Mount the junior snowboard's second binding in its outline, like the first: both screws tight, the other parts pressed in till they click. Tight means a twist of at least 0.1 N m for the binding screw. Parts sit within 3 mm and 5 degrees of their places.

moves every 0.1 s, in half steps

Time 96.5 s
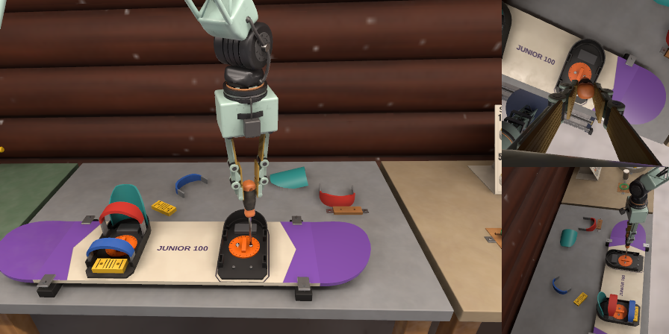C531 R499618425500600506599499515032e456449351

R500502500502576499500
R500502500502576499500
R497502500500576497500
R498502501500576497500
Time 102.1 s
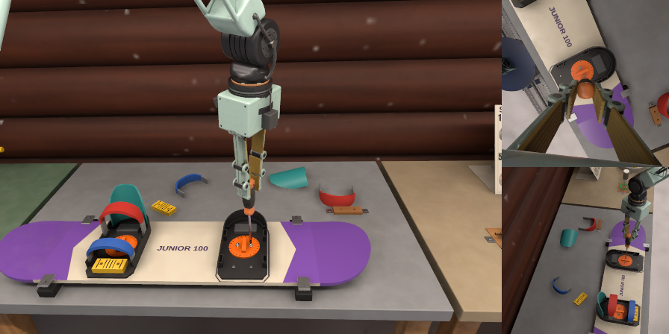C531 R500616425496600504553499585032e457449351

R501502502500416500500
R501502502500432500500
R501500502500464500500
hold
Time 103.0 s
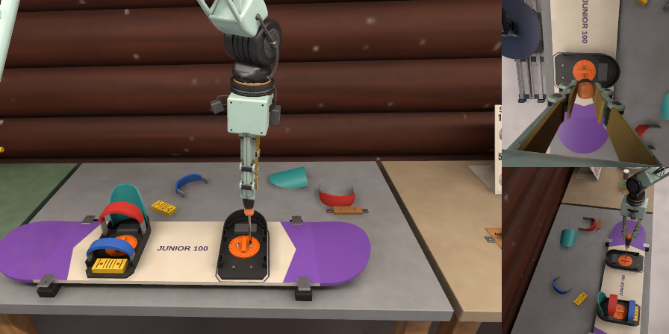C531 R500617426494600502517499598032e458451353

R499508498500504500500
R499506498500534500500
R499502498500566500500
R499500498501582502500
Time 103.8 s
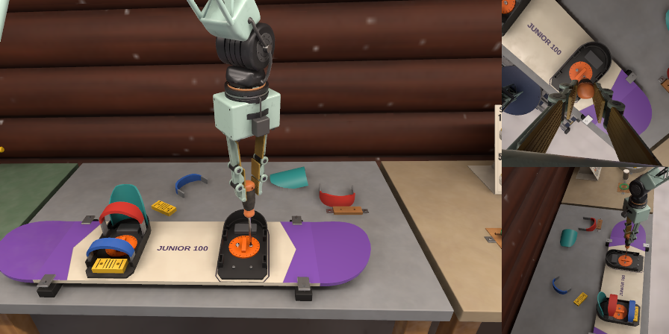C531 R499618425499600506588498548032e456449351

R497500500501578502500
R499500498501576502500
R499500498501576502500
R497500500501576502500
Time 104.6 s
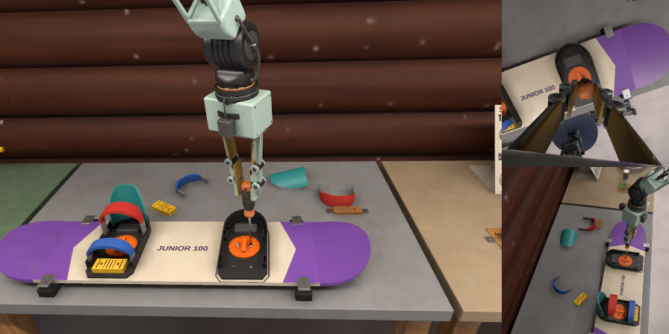C531 R498618425505600504583498444032e453448351

R498500501501576504500
R498500501502576503500
R497500502501576502500
R497500502501576502500
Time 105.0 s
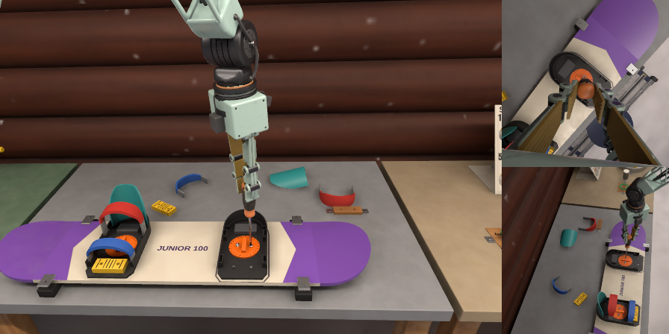C531 R498618425506600501542498409032e453449353

R498500501501578502500
R500500500501578502500
R500500503501580502500
R500500503501582502500
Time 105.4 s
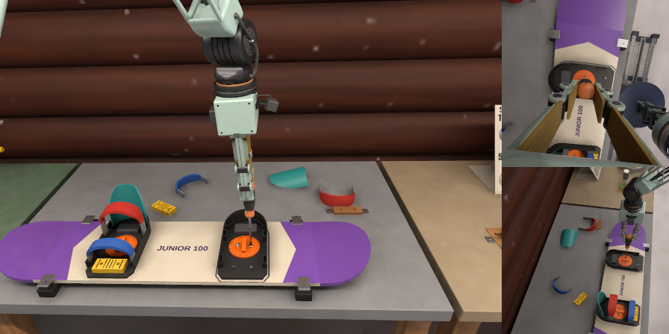C531 R498618426506600498486499401032e453450355

R500500503501582502500
R501500502501584502500
R501500502501586502500
R501500502501588502500
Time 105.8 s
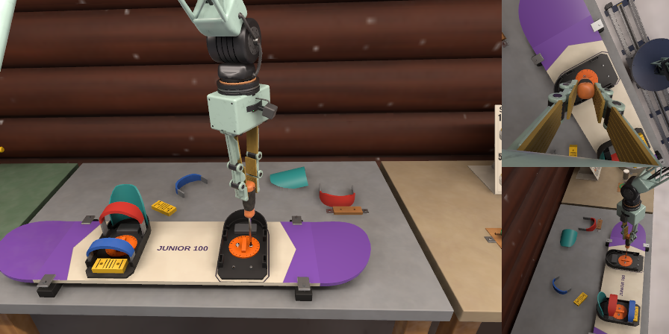C531 R498618426503600495432499427032e454451356

R501500502500588500500
R501500502500590500500
R500502500500592500500
R502502499501592502500
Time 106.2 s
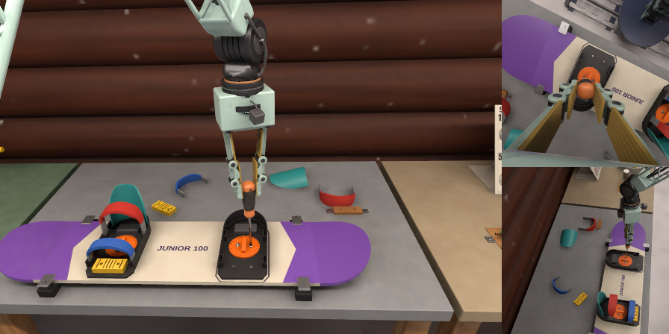C531 R498618426500600495401499484032e456452357

R503500500500592503500
R501496502500574503500
R498490501498538501500
R497488500501490502500
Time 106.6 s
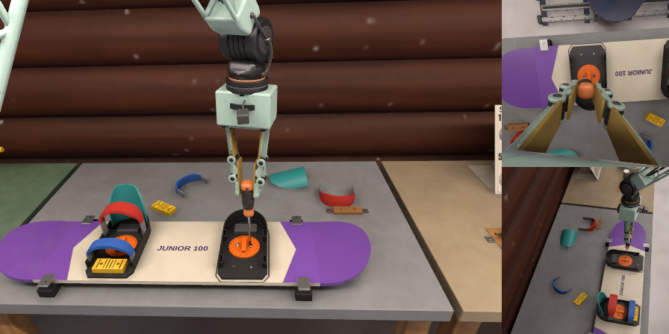C531 R498617427497600495403499525032e457453357

R500492500501442502500
R499496498500416500500
R497498500499410498500
R497498500500410497500
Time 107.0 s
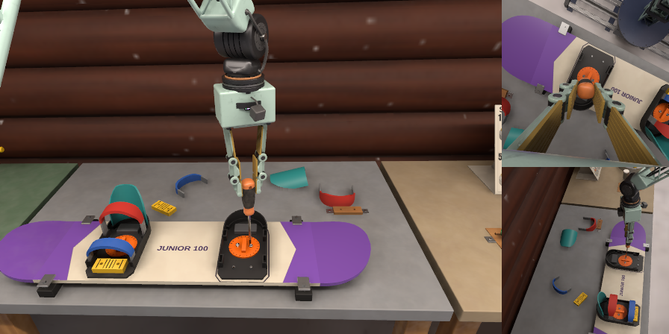C531 R498616426500600494405499468032e455452356

R497500500499410498500
R499500498500412500500
R499500498500412500500
R499498496500414500500
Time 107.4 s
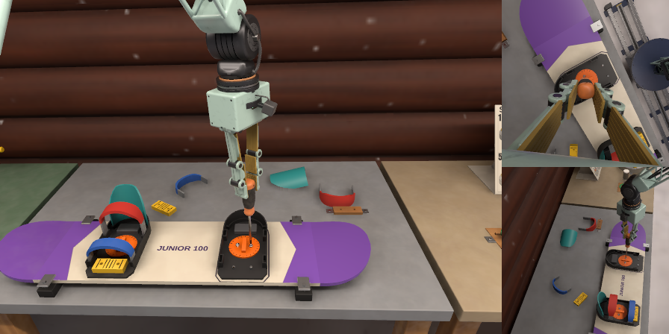C531 R498617426504600496444499417032e453451355

R499498498500414500500
R499498498500416500500
R500500497500418500500
R500500497500420500500
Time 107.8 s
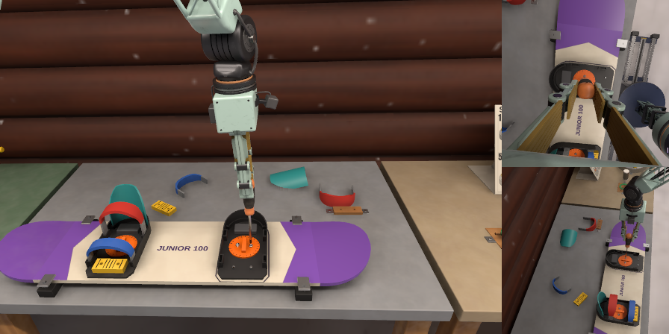C531 R498616425506600499500499400032e452449353

R500500497500420500500
R502500499500422500500
R500498497500422500500
R500498497500422500500
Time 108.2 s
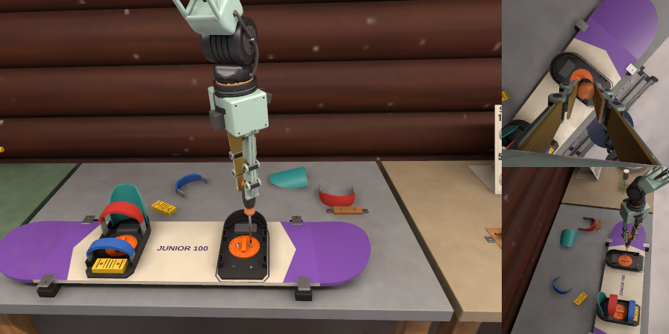C531 R498616425506600503554499416032e452448351

R502498499500424500500
R502500499500424500500
R502500499500424500500
R502502499500424500500
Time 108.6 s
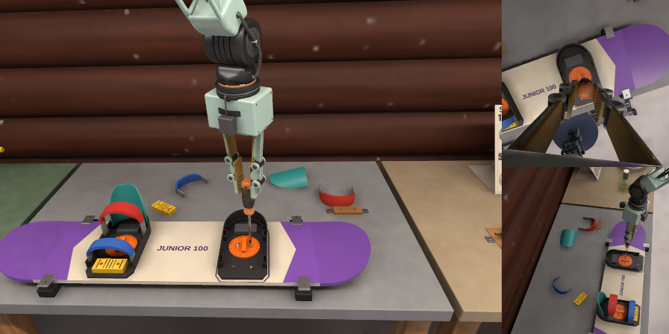C531 R498617425504600505590499456032e453448350

R504502499500428500500
R503500500500454500500
R500498500500482500500
hold
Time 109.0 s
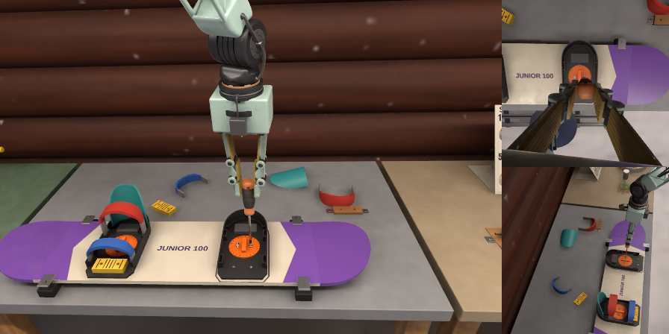C531 R499617425502600506598499483032e454448349

R500500500
R500502500
R500508500
R500512500500504500500
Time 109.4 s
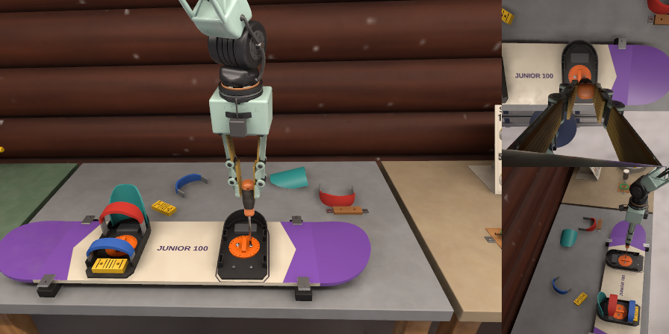C531 R499618425502600506598499482032e454448350

R500510500500530500500
R498504501500558500500
R497502500500574500500
R498502501500576500500
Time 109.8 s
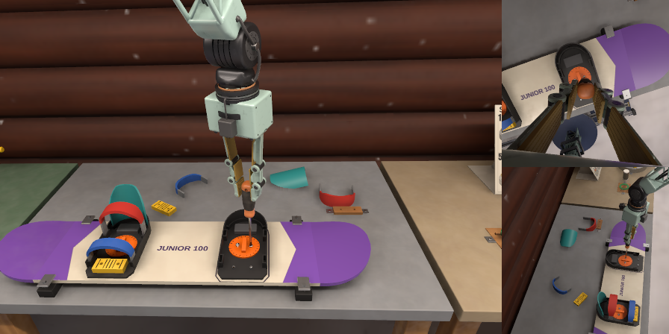C531 R498618425505600504583498445032e453448351

R500502500500576500500
R498502501500576500500
R498502501500578500500
R498502501500578500500
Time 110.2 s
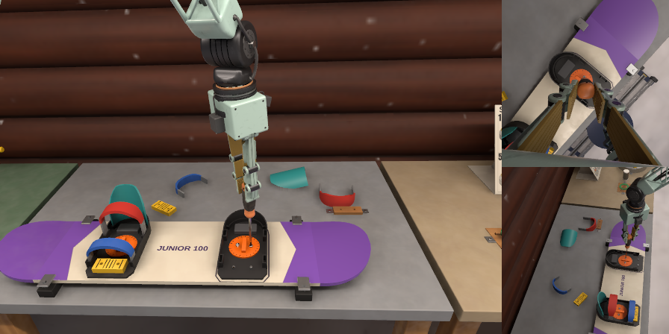C531 R498618425506600501541499409032e453449353

R498502501500580500500
R501502502500582500500
R501502502500582500500
R501502502501582502500
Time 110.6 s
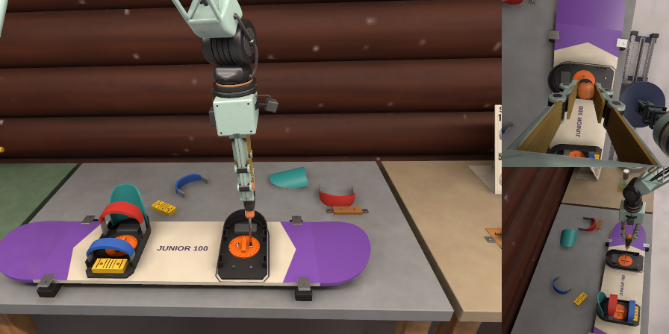C531 R498618426506600498485498401032e453450355

R501502502500584500500
R500502500502564499500
R500502500500532500500
hold
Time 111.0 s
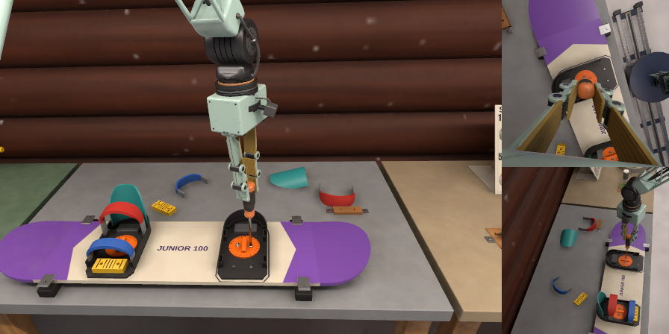C531 R498618426505600496450499413032e453451356

hold
R500502500500506500500
R500502500500536500500
R501502502500568500500
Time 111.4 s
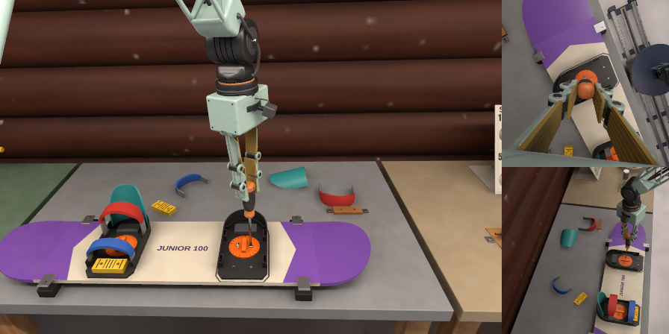C531 R498618426504600495437499422032e454451356

R502502503501586502500
R503502500501590502500
R503502500500590500500
R501502502500586500500
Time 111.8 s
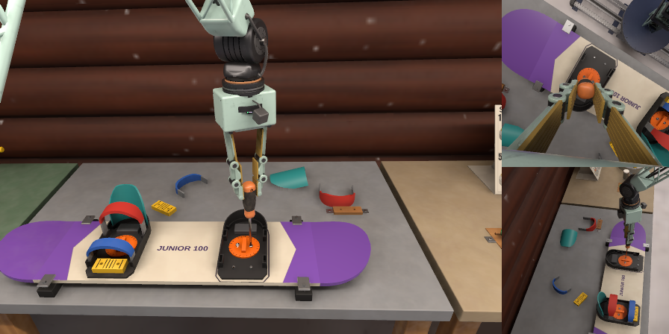C531 R499618426500600494403498474032e456452357

R501502502500556500500
R500502500
R499502498502506499500
hold
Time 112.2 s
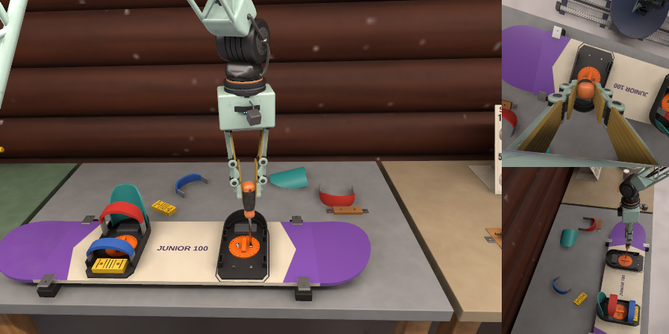C531 R499618426500600494400499490032e457453358

hold
R501494502
R500490503500496500500
R498486501500466500500
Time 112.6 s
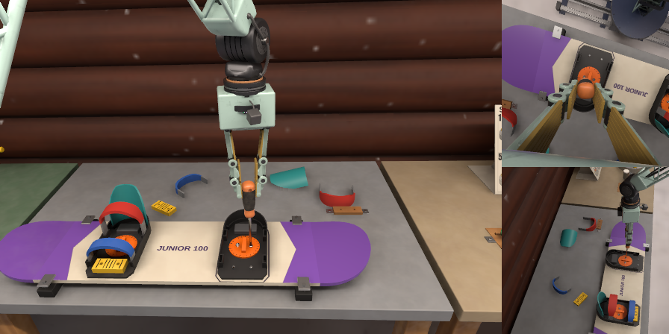C531 R499618426500600494401499487032e456453357

R497488500500430500500
R498496497500412500500
R499500498500408500500
R497500500500410500500
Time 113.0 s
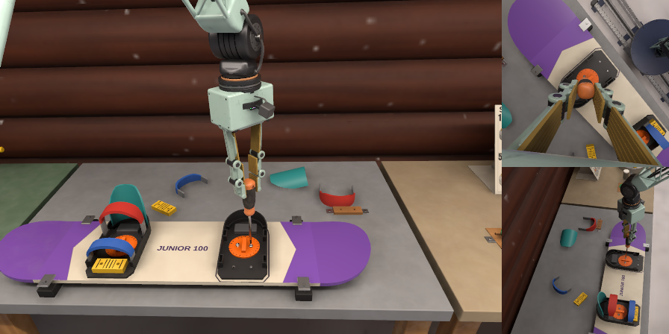C531 R498617426503600495427499432032e454451356

R497500500500412500500
R498500497500414500500
R500498497500416500500
R500500497500416500500
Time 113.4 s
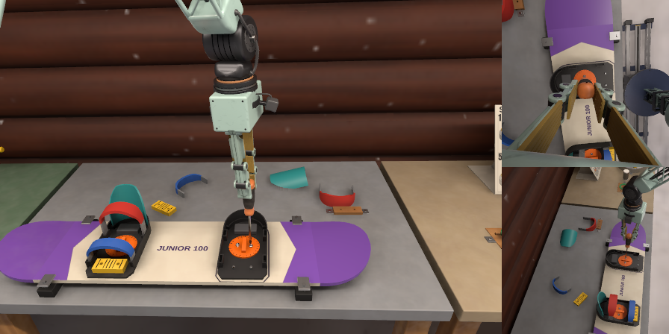C531 R498617426506600498480499402032e453450354

R500500497498418501500
R500502497500436500500
R500500500500466500500
R500500500
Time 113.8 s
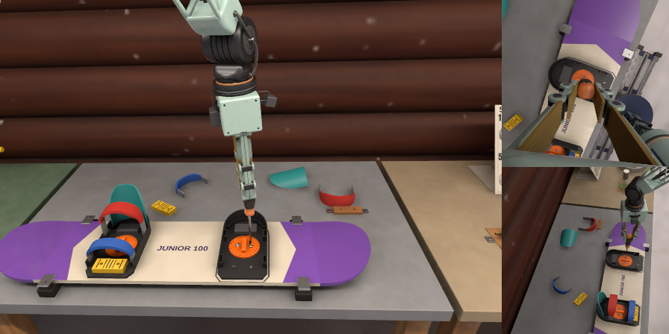C531 R498617425506600500517499401032e452449353

hold
hold
R500506500500500500500
R500512500500504500500
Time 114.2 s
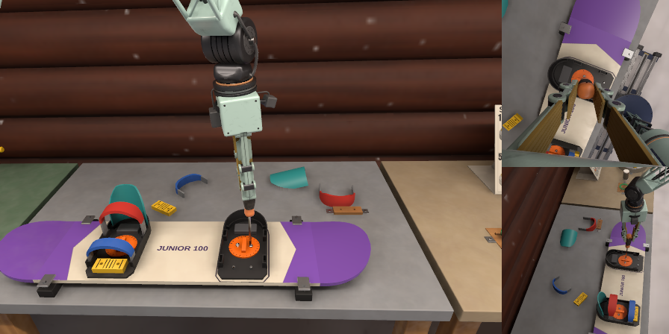C531 R498618425506600500517499401032e452449353

R500510500500532500500
R500502500500562500500
R500502503500578500500
R500502503498584501500
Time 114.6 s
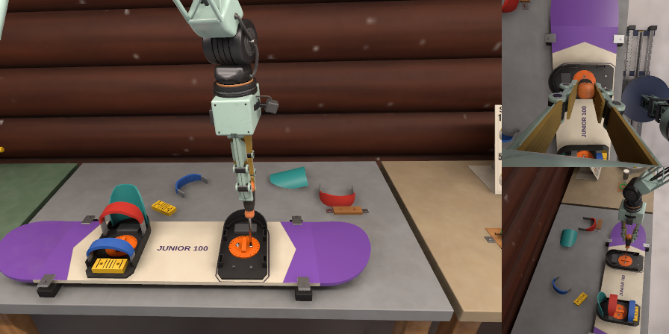C531 R498618426506600497475499403032e453450355

R501502502500588500500
R502502499501590502500
R502502499501584502500
R501502502500554500500
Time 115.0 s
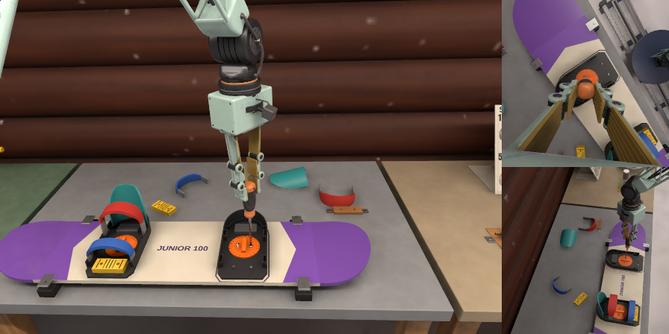C531 R498618426503600495427499432032e455451356

hold
hold
hold
R502502499500542500500
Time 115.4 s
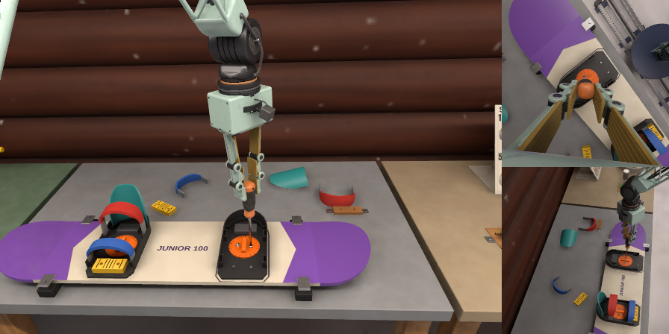C531 R498618426503600495424499435032e454452357

R503502500500578500500
R503502500500572500500
hold
hold
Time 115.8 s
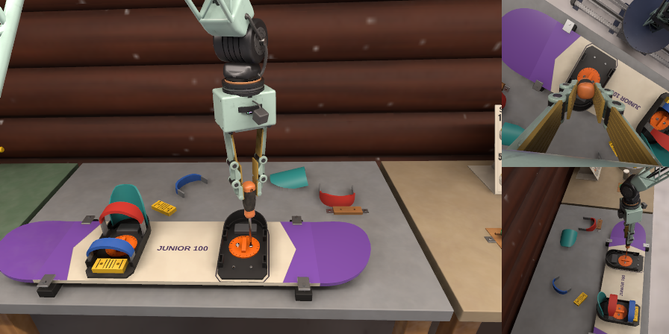C531 R499618426501600495406499466032e456452357

hold
R500494500500500500500
R500486500500490500500
R499476498500460500500
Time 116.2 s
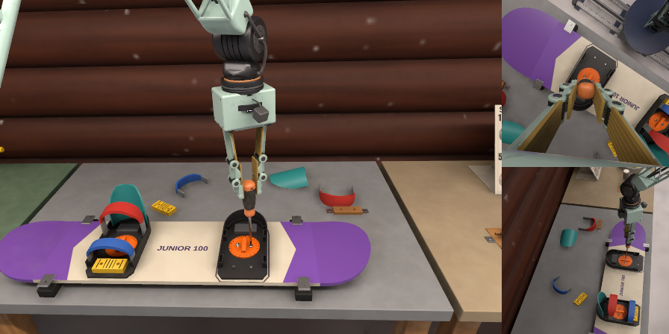C531 R499617426501600495408499462032e455452356

R497476500500428500500
R497484500500412500500
R499492498500412500500
R499498498500416500500
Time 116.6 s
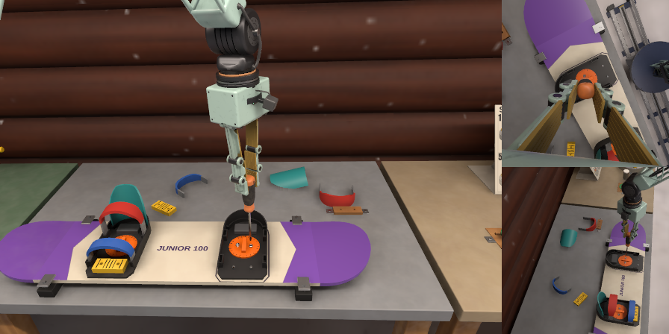C531 R498614426504600496446499416032e453449354

R499500496500416500500
R499498498500416500500
R496498498500418500500
R493498498500418500500
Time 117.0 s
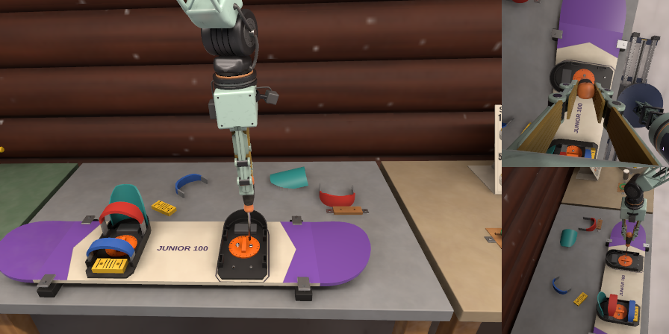C531 R497614425505600499503499400032e452448352

R490498497499418498500
R492498499500420500500
R492498499498420501500
R493500498498420501500
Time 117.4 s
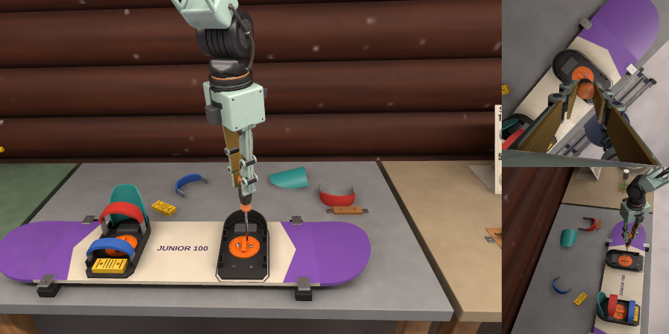C531 R496614425505600502558499419032e450447350

R492500499500422500500
R492500499500422500500
R493500500500420500500
R494500502500420500500
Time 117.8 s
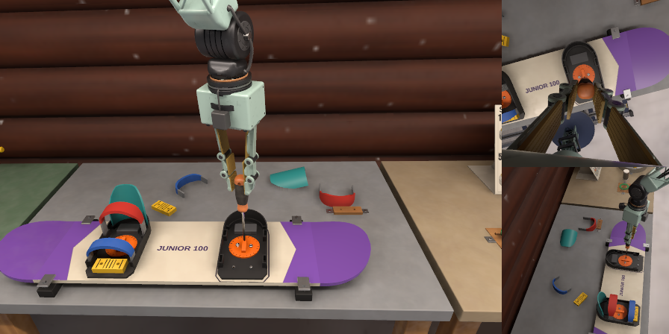C531 R494614425504600505593498463032e450446348

R494500502501420502500
R493500500501420502500
R493500500500420500500
R493500500500420500500
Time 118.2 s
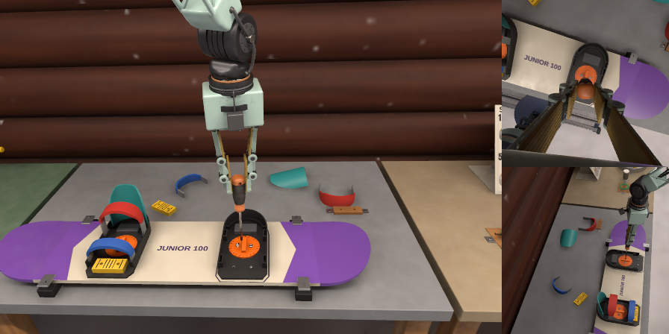C531 R493614425500600506598499519032e451446348

R494500502500420500500
R494500502498420501500
R491500502500418500500
R494500502500418500500
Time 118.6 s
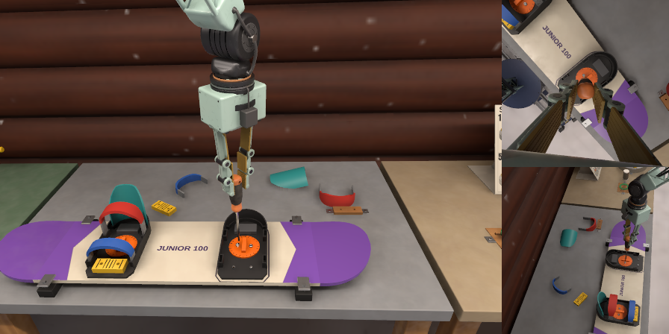C531 R491614425497600505571499570032e451447349

R496502501500416500500
R497502502500416500500
R498504501500416500500
R500502503500422500500
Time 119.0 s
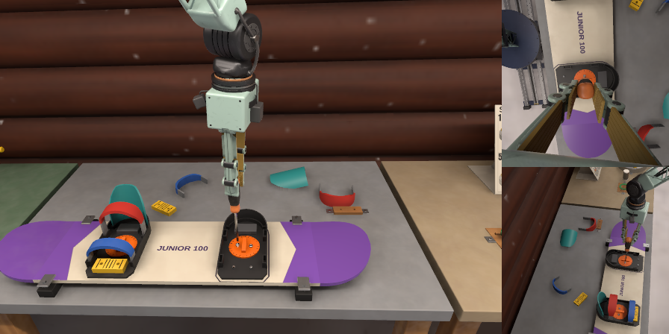C531 R491614426495600502519499598032e452448350

R501502502500452500500
R501500502500482500500
hold
R500500500
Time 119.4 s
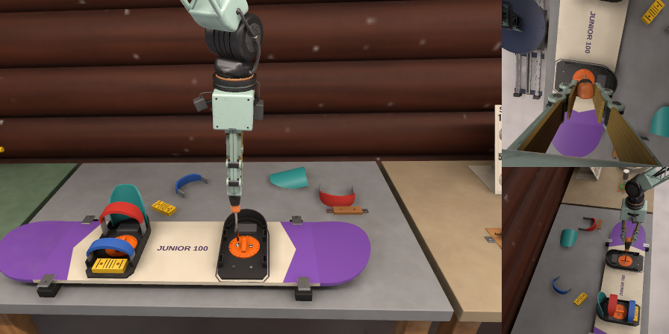C531 R491615426495600502505499600032e453448351

R499500498500504500500
R497502500500524500500
R497504500500544500500
R497508500500556500500
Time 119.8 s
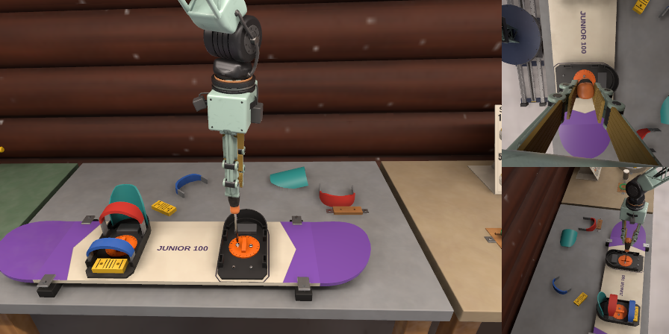C531 R490615426495600502526499597032e453448351

R499508498500552500500
R500510500500532500500
R499510498500518500500
R499508498500536500500
